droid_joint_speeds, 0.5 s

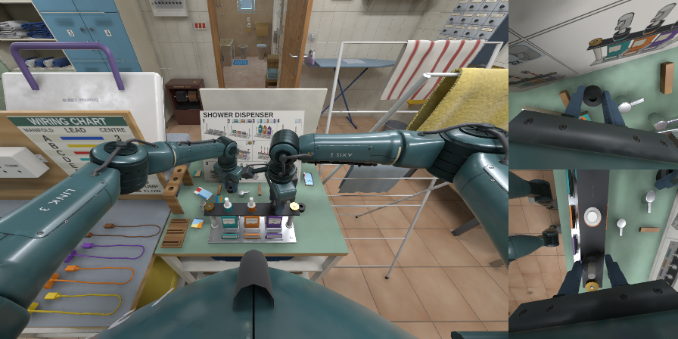R joints 86 27 -97 105 -95 82 155, 412 -66 135, 0 0 -100, 97 23 0, 42. L joints 79 8 -110 47 97 -67 10, 577 97 15, -1 1 -100, -50 -87 0, 33. Torso joints 450. Base. Head 0 44. Camera 112 0 563, 72 0 -69, 0 -100 0

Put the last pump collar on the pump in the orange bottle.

[0.15, 0.14, 0.11, 0.00, 0.17, 0.13, -0.47, 0.58, 0.13, 0.12, 0.02, 0.28, -0.01, -0.07, 0.46, 0.78, 0.007, 0.000, 0.000, 0.000, 0.00, 0.00]
